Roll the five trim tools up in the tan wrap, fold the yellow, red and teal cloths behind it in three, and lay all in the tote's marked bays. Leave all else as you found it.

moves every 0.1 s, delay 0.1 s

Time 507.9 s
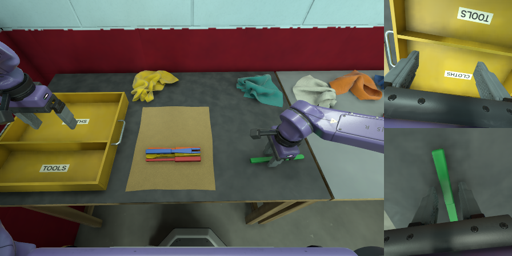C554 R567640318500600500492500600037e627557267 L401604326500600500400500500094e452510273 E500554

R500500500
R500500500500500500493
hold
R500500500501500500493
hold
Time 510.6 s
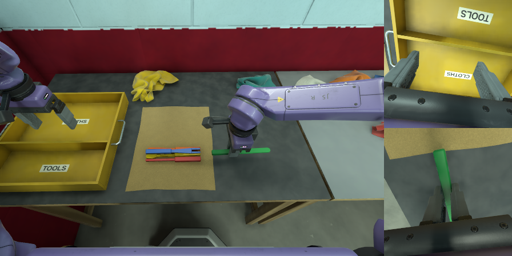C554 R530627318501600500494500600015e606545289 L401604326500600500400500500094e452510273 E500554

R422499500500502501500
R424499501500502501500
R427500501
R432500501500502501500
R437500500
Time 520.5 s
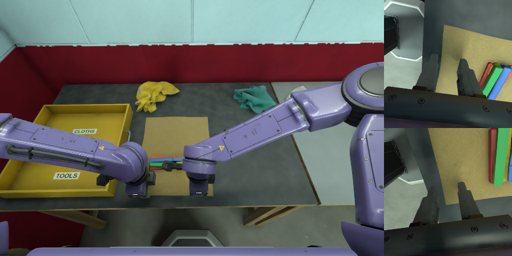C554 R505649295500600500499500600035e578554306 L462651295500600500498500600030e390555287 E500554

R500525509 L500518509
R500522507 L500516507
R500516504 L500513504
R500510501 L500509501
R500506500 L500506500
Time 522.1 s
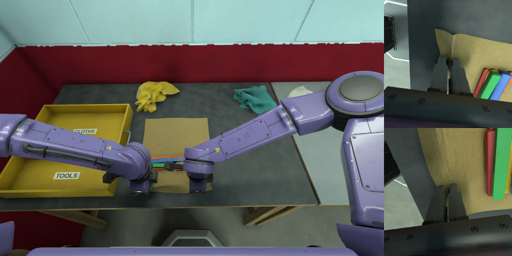C554 R504658299499600500499500600010e576559308 L462658299500600500499500600010e392558290 E500554

R500501505 L499502505
R500501505500500499495 L499502505
hold
R501501503 L499502504
hold
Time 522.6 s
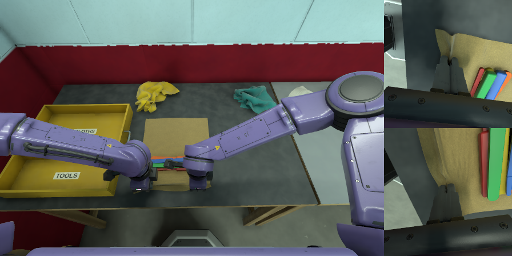C554 R504658301499600500499500600002e576559308 L462658300500600500499500600005e392558290 E500554

R501501502500500500500
hold
hold
hold
hold
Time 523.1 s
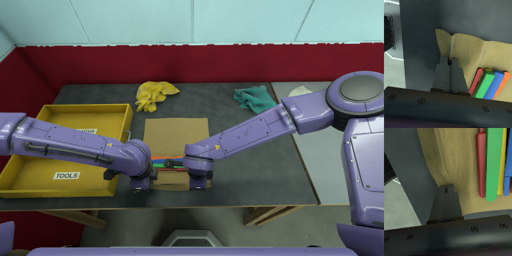C554 R504658302499600500499500600002e576559308 L462658301500600500499500600005e392558290 E500554

hold
hold
hold
hold
hold
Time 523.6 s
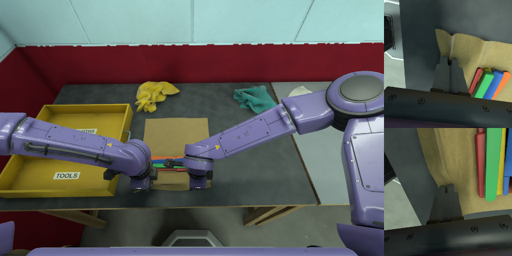C554 R504658302499600500499500600002e576559308 L462658301500600500499500600005e392558290 E500554

hold
hold
hold
hold
hold
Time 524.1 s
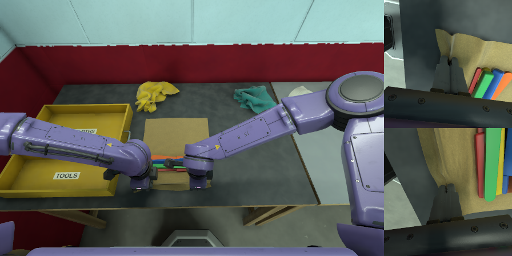C554 R504658302499600500499500600002e576559308 L462658301500600500499500600005e392558290 E500554

hold
hold
R501498501499500500500 L500499501499500500500
R501495502498500500500 L500496502498500500500e499501499
R501490503495500500500 L500491503496500500495e496499497
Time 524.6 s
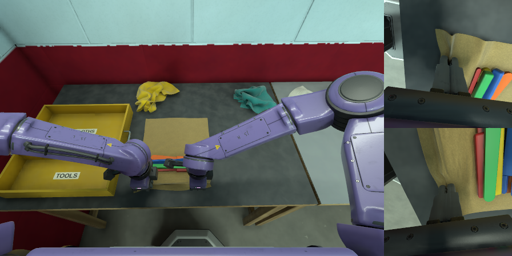C554 R504658302499600500499500600002e576559308 L462658301500600500499500600004e392558290 E500554

R500485504494500499500 L500486504494500500500
R500483505492500499500 L500483505492500500500
R500482506491500500500 L500483507490500500500
R500484509488500500500 L500484509489500500500
R500485511487500500500 L500485511487500500500
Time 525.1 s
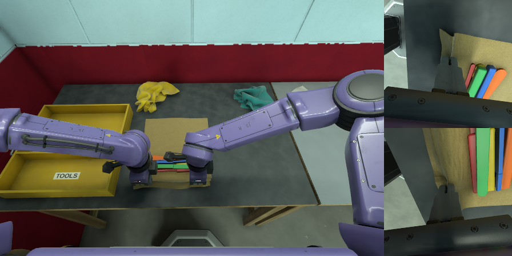C554 R505653303500600492499508600002e578558307 L462653302500600492499508600002e391557289 E500554

R500487514485500500500 L500487513485500500500
R500488515483500500500 L500487515483500500500
R500490517482500500500 L500489517482500500500
R500492517481500500500 L501491518481500499500
R500495517481500500500 L501495518481500499500
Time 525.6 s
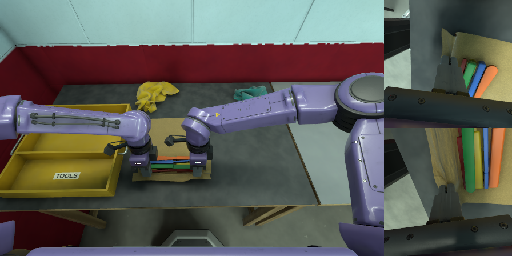C554 R505648308500596472499528596002e579560307 L461648307500596472499528596002e395555292 E500554

R500497516481500500500 L501497517482500499500
R499499516482500500500 L500500516482500500500
R500500516482500500500 L500501515482500500500
R500502515483500500500 L500502515483500500500e523516516
R500503514484500500500 L501502514484500499500e521518514
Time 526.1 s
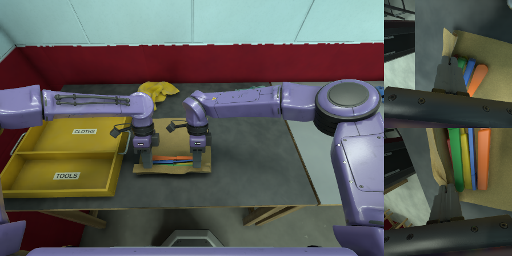C554 R504647315501586449499551586002e573565309 L462647314500586449499551586002e403559298 E500554

R500504513485500500500 L501503513485500500500
R500504512486500500500 L500504512486500500500
R500505511486500500500 L500505511487500500500
R500506510487500500500 L500506510488500500500
R499505509490500500500 L500506509490500500500
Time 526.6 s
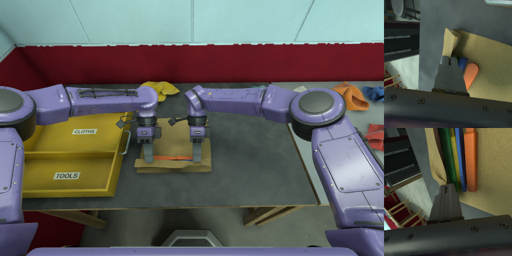C554 R505648319501575434499566575002e564572310 L462648319501575434499566575002e412565303 E500554

R499504506492500500500 L500504507492500500500
R500502504 L500503504
hold
hold
R500500500
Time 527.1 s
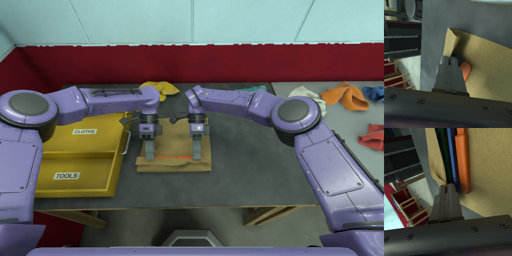C554 R504649322501566425499575566002e557577310 L462650322501566425499575566002e417570306 E500554

hold
hold
R500499500500500500510 L500498500500500500510
R500497500500500500514 L500497500500500500514
R500496501 L500496500
R500495501 L500495501
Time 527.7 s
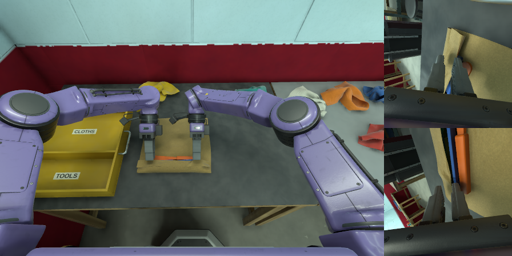C554 R504649322501566425499575566016e557577310 L462649322501566425499575566016e417570306 E500554

R500495503501500500500 L500495503501500500500
R500496505503500500500 L500496505502500500500
R500497509505500500500 L500497508505500500500
R500497511507500500503 L500497511507500500503
R500498513509500500500 L500498514509500500500
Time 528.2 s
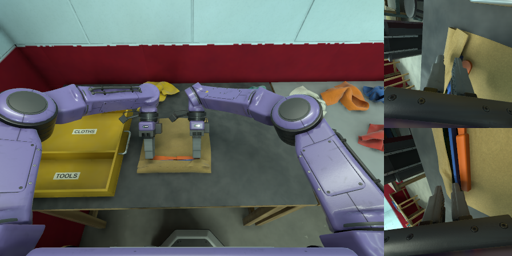C554 R504648324501568426499574568016e557575310 L462648323501568426499574568016e417568306 E500554

R500498514509500501504 L500498514509500500500
R500499512508500500500 L500499512508500500500
R500499509506500500500 L500499509506500500500
R500500505504500500500 L500500506504500500500
R500500503
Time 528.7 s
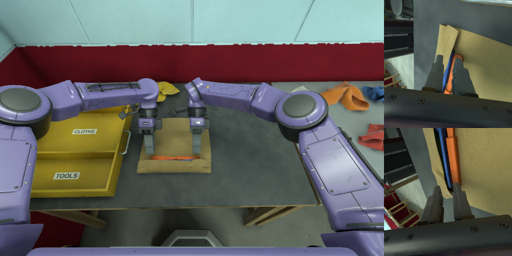C554 R504647329501575434499566575020e558573310 L462647328501575434499566575019e416566305 E500554

hold
hold
hold
R500499499503500500506
R499499497506500500512
R498498494511500500500
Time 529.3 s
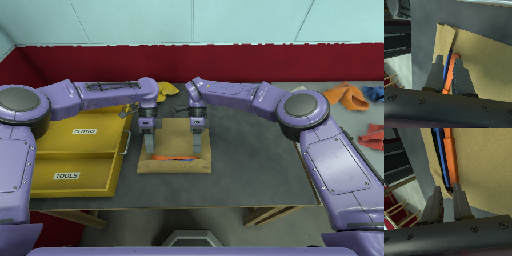C554 R504647329500577436499564577021e559572310 L461647329501576436499565576019e416566305 E500554

R497497491515500500507
R496496488519500500500
R495496487521500500506
R495496487522500500500
R495497488522500501500e519476495
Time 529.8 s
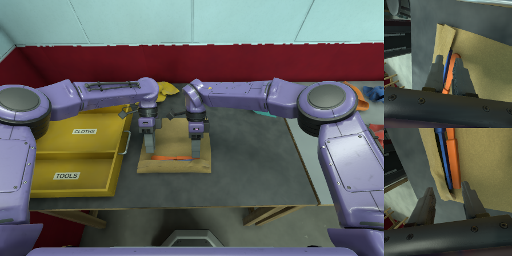C554 R503646326501588452499548588045e568566309 L461647329501576435499565576019e416566305 E500554

R496500489522500501500e518477494
R497503490522500501505e513481495
R498505490522500500500
R498507491522500500500
R498508493519500500500
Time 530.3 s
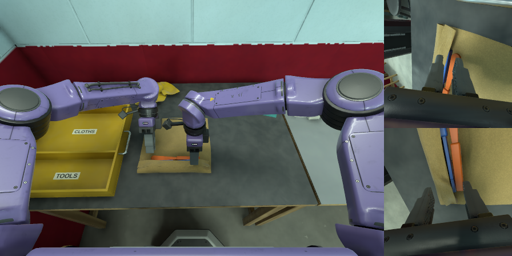C554 R502647322500598480499520598050e574558308 L461647329501576435499565576019e416566305 E500554

R498510494515500501500
R499510497
R500511498505500500503
R500511499502500500500
R500510500
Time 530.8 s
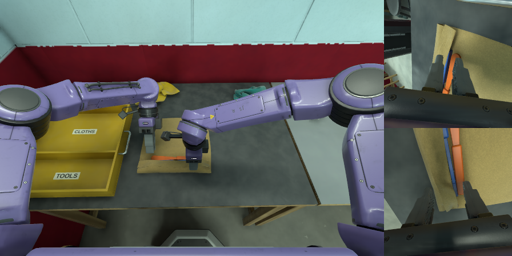C554 R501650320500600499499501600053e574555307 L461647329501576435499565576019e416566305 E500554

R500507502
R500504506
R500501508
R500500509
hold
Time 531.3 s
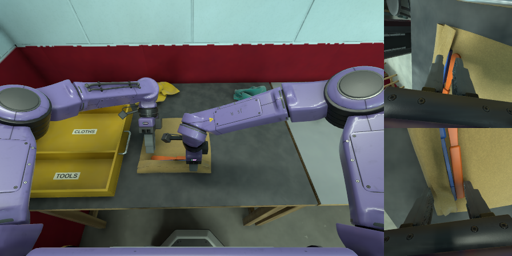C554 R501653321500600500499500600053e574557308 L461647329501576436499564576019e416566305 E500554

hold
R500500501
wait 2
R500500501
R500500502
R500499503
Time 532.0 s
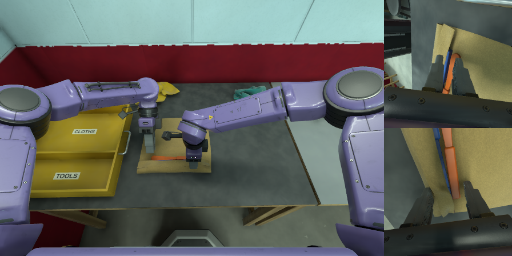C554 R501653323500600500499500600053e573557308 L461647329501576435499565576019e416566305 E500554

R500498504
R500497504
R500496504
R500495503
R500494503
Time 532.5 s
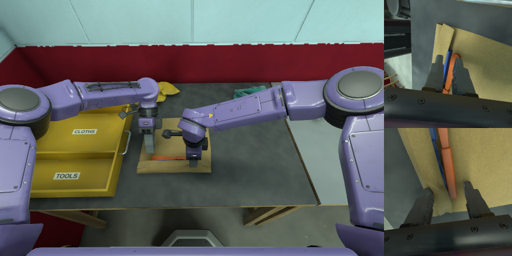C554 R501652324500600500499500600053e573557308 L461647329501576435499565576019e416566305 E500554

R500494504
R500494505
R500495505
R500496505
hold
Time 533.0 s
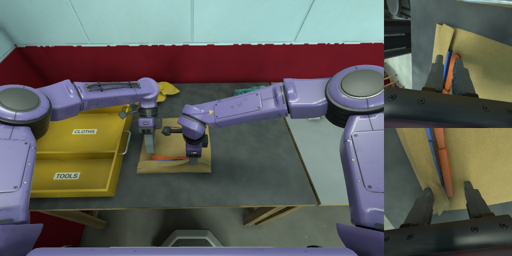C554 R501650326500600500499500600053e574556307 L461647329501576435499565576019e416566305 E500554

hold
hold
hold
R500501499500500500486
R500502498500500500473
R500502496
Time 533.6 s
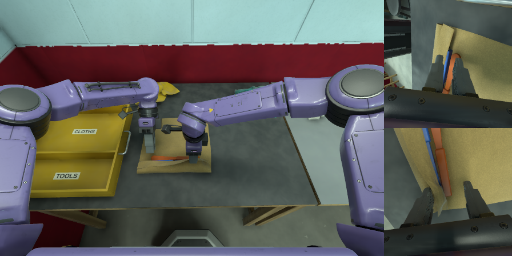C554 R501650327500600500499500600040e574556307 L461647329501576435499565576019e416566305 E500554

R500502495500500500491
R500501495
R500501495500500500492
R500500495
R501500495500500500492
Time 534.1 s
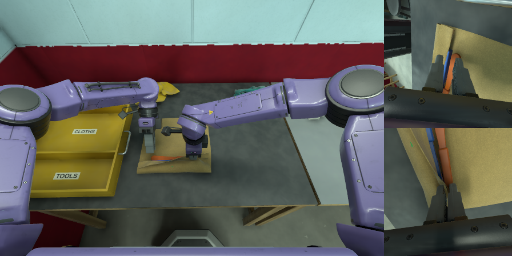C554 R501650325500600500499500600008e574556307 L461647329501576435499565576019e416566305 E500554

R501500496
R500500497
hold
hold
hold
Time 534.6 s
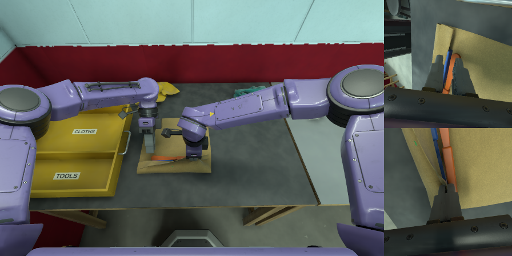C554 R501650324500600500499500600002e574556307 L461647329501576435499565576019e416566305 E500554

R500500500497500500500 L500499499503500500507
R500500500494500500500 L501498497506500500513
R500500500490500500500 L501497494510500500500e480490491
R500499500486500500500 L501497491515500500507
R501499501482500500500 L501497489519500500500
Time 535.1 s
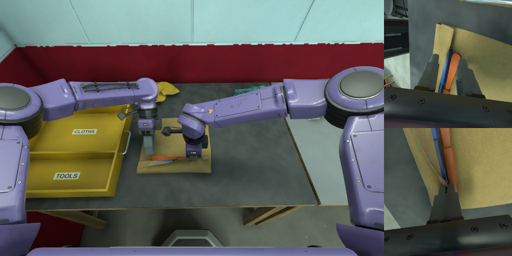C554 R501650324500600494499506600002e574557307 L462647328501580441499559580039e414564304 E500554

R501499501478500500500 L501496488522500500506
R501499501477500500500 L502497488522500500500
R501499500476500500500 L502498488522500500500
R500499501476500500500 L502500489522500500500
R500499500475500500500 L502502489522500500505
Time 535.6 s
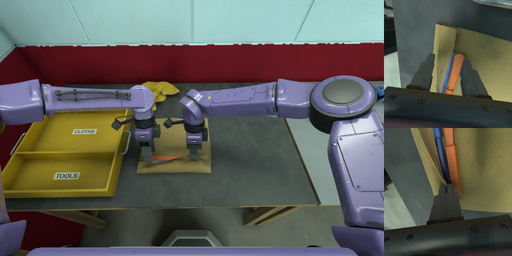C554 R502650324500594465499535594002e571563309 L462646323500594466498534594045e403557298 E500554

R500499500475500500500 L503505489522500500500e483491486
R500500500475500500500 L503508490522500500500e485494488
R500500500478500501500 L503509492519500500500
R500500500482500501500 L503509494515500500500
L502510496
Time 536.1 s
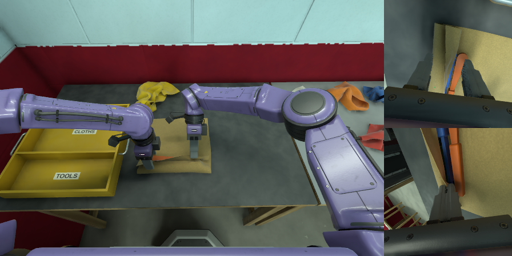C554 R502650324501578437499563578002e561571310 L463649320500600494498506600050e397553293 E500554

R500499500494500500500 L502511497505500499503
L501511498
L500509499
R500500500 L499506500
hold
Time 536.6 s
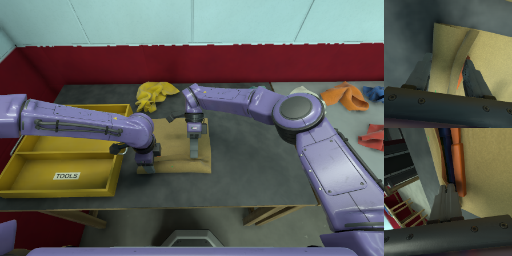C554 R502650324500573432499568573002e557574310 L463652319500600500498500600053e396554293 E500554

hold
hold
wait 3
R500499500500500500510 L500499503
R500498500500500500512 L500498507
R500497501 L500496512
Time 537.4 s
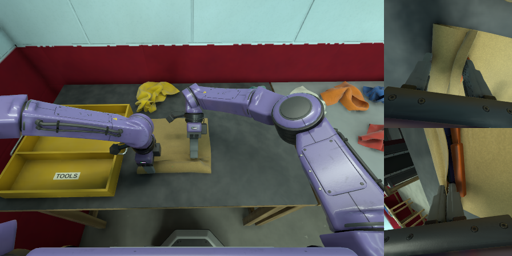C554 R502650324501573432499568573014e557574310 L463653319500600500498500600053e396554293 E500554

R500496502 L500494514
R500496505502500500500 L500492515
R501496509503500500504 L500489514
R501496515506500500500 L500487513
R502496519508499501500 L499485512e499497498
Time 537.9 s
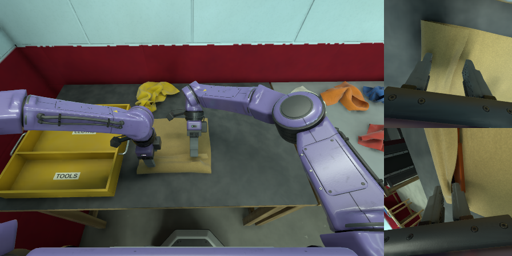C554 R502648326501574433499567574018e557574310 L463650324500600500498500600053e397553293 E500554

R502497522510500500500 L499485512e499498498
R502497523511500500504 L499486512500500500497
R502496522512502499500 L498490513500502500500
R502496521512504498500 L498493514500504500496
R502496519511508496500 L498495516500507500500
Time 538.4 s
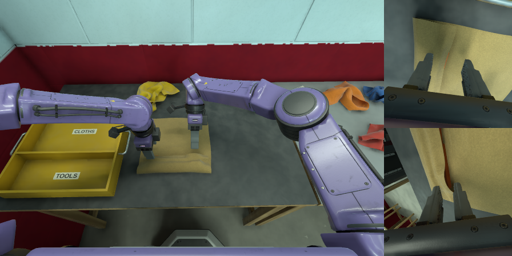C554 R503647334500583444500556583022e557571310 L463645329500600500499500600049e397552292 E500554

R502496518511511495500 L497496516500511500500
R502496518512514493500 L497496518500515500500
R502496517512517492504 L496497518500518500496
R503496517512519492500 L497497520500520500500
R503495517512521491505 L496497520500522500500e501510504
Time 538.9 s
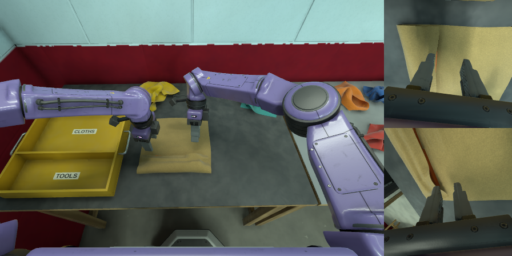C554 R503645342499590457518542589022e560567310 L461643336500600500516500599045e398553293 E500554

R503496517512522491500 L497498521500524500500
R503496517511523491507 L496498521500525500497
R503497517511523492500 L496499521501525500500
R503497517510522493500 L497498521501524500500
R503498517509521494500 L497499520501523500500
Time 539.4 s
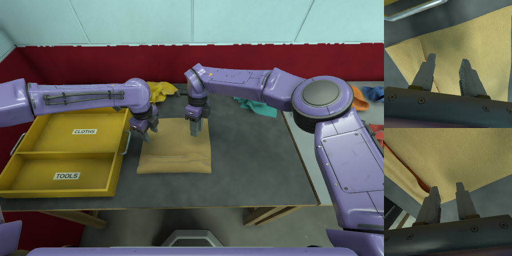C554 R504644348500596472548525584029e562563309 L460643344500600500547500588042e399557295 E500554

R503498517508520495500 L498499521500522500497
R503499517507520496500 L498500521500521500500e506511506
R503500518506520497503 L498501521500521500500
R503502520506521497500 L498502522501522500500
R502502521506522497500e494500500 L498503523501523500500
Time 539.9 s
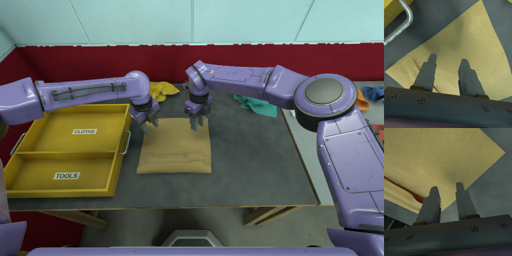C554 R506644355499598482571513569032e563562309 L459643352500600499571500571039e401560297 E500554

R502503522506523497500 L498503525501524500500
R502503523506524497500 L498504525500524500497
R502504523506525498500 L499505525500525500500
R503504523506526498500 L499506525500525500500e513517508
R503504522506525498500 L499506525500525500500
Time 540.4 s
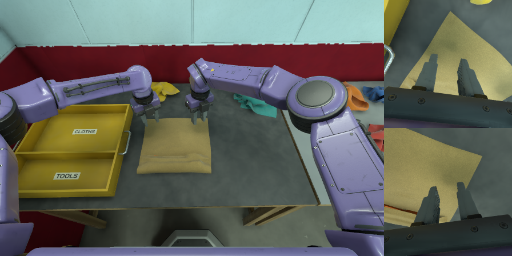C554 R506645364499599490589506544032e560564309 L458644362500600499590500544036e406564301 E500554

R502504521505524498500 L499506524501524500500
R502504520505522498500 L499506522501522500500
R502504518504521498500 L499505520501520500500
R502504516504518499500 L499504518501518500500
R502503513503515499503 L499504515500515500497
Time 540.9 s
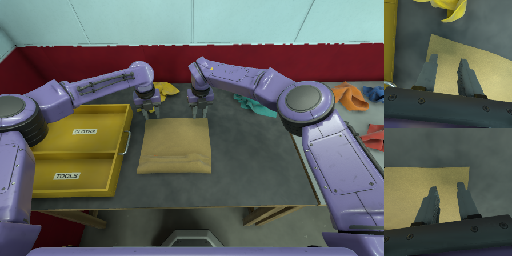C554 R507647372499600497599501515032e557566310 L458647371500600500599500515036e411570304 E500554

R501502510503511499500 L500503511500512500497
R501501507502508499500 L500502507500508500500
R500501504 L500501504
hold
hold
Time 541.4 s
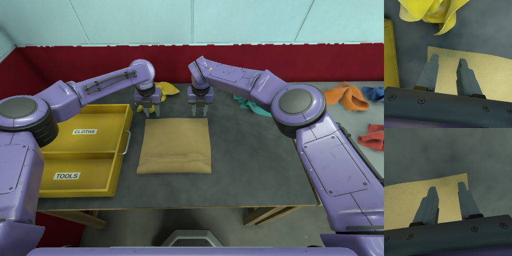C554 R508648375500600500600500502035e554568309 L458648374500600500600500502033e415572305 E500554

hold
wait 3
R500508502 L500508501
R500516505 L500516503
R500525507 L500525504
R500528508 L500529505
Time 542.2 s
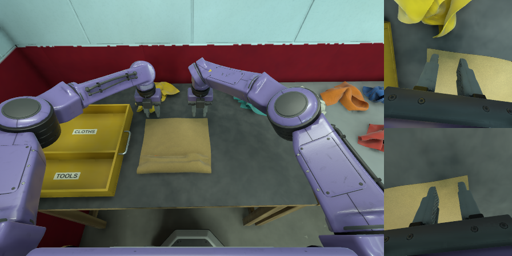C554 R507650376500600500600500501035e553570310 L457650375500600500600500502033e416573306 E500554

R500525506 L500525503
R500518504 L500518502
R500511502 L501510500
R500507500 L500506500
R500504500
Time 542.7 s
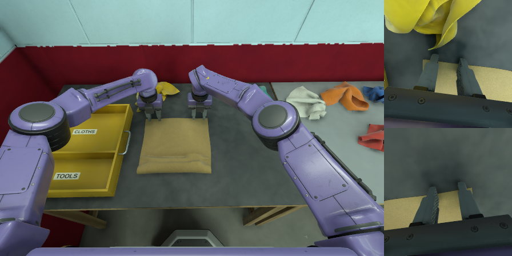C554 R507658378500600500600500501035e547579308 L458658376500600500600500502033e419578306 E500554

R500502500500500500497
hold
hold
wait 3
R499502500500500500496 L500503500500500500495
R499502500500500500490 L501503500500500500490
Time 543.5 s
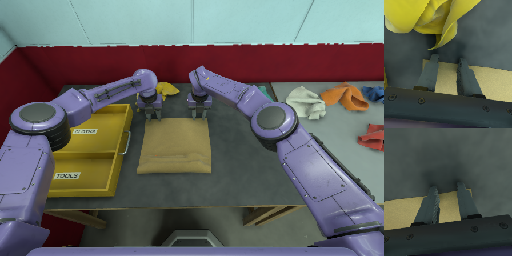C554 R507659378500600500600500501032e547579308 L458658376500600500600500502033e419578306 E500554

R498502500 L502503500
R497502500500500500495 L503503500500500500493
R495502500 L504503500e501505500
R495502501500500500494 L505503500500500500495
R494502501 L506503500
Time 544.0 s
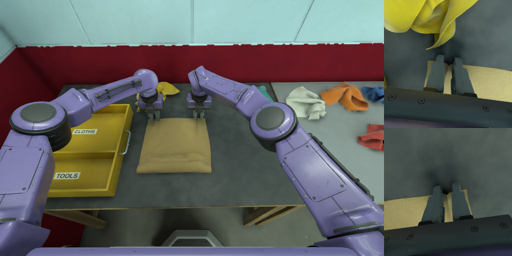C554 R507659378500600500600500501018e546580308 L458658376500600500600500502017e419578307 E500554

R494502501500500500496 L505503500500500500496
R494502500 L505503500
R495502500500500500495 L505503500500500500495
R496502500
R497502500 L503503500
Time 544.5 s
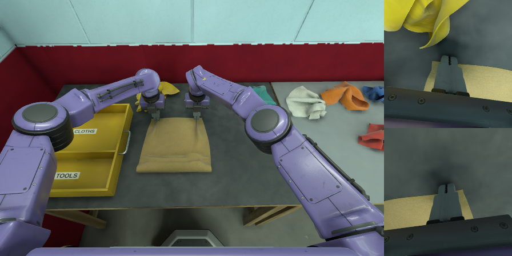C554 R505658378500600500600500501002e544581307 L460658377500600501600500502002e420579307 E500554

hold
L502503500
hold
hold
hold
R499488497 L501490496
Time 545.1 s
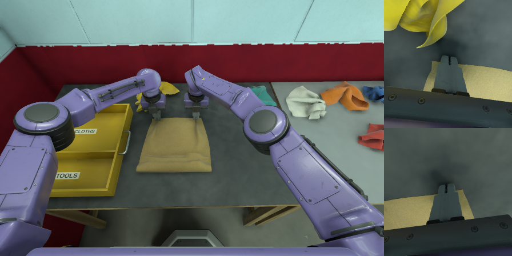C554 R504658378500600500600500501002e543581307 L461658377500600501600500502002e421579307 E500554

R499474493 L501475493
R500455488 L500456488
R501442481 L500442482e475467492
R501439475502500501500 L500439476501500500500e470466488
R501442470504500501500 L500443472504500500500
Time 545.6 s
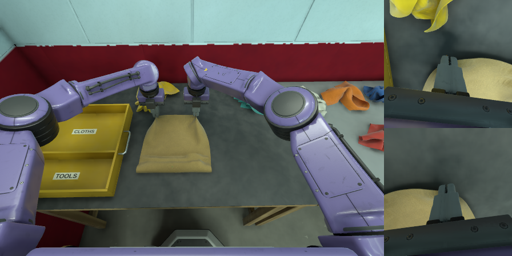C554 R504645374500600501600500501002e551570309 L461645372500600501600500502002e416572305 E500554

R500448466506500500500 L500449468506500500500
R501453462508500500500e536446486 L500454463508500500500
R500457457508500500500e533450483 L500457459508500500500
R500460454507500500500 L500460455507500500500
R500465451505500500500 L500465452505500500500
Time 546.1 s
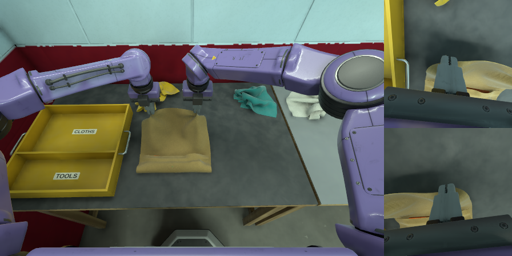C554 R504626361499599510600500501002e566548306 L461626359500599511600500502002e402560298 E500554

R501469449504500500500 L500470450503500500500e473484475
R501476448501500500500 L501476449
R501481446499500500500 L501481448499500500500
R501486445496500499500 L501485446497500500500
R500490444494500499500 L500490444494500500500
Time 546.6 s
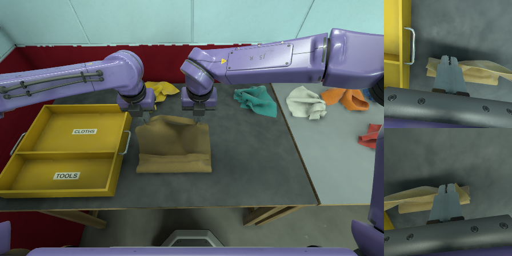C554 R505616341499599514600501501002e576536299 L462616340500599515600500502002e392552288 E500554

R500497442492500500500 L500497443492500500500e487495484
R500503441490500500500 L500503441489500501500e488499487
R501509441487500500500 L501509441487500500500
R501514443485500500500 L501514442485500500500
R501519445484500500500 L500519445483500500500
